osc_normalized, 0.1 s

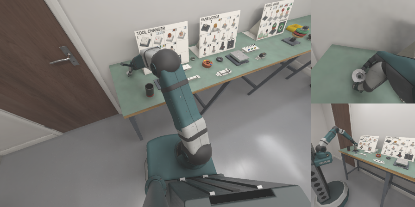R 703 309 875, 6 44 -89, 99 -13 0, 30, tips 15 13 125, 15 71 126, 6 44 63. Base. Camera 8 166 1483, 52 -5 -85, -10 -99 0

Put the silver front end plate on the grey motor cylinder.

[0.000, 0.000, 0.000, 0.000, 0.000, 0.000, 0.70, 0.000, 0.000, 0.000, 0.000, 0.000, 0.000, 0.000, 0.000, 0.000, 0.000, 0.000, 0.000]
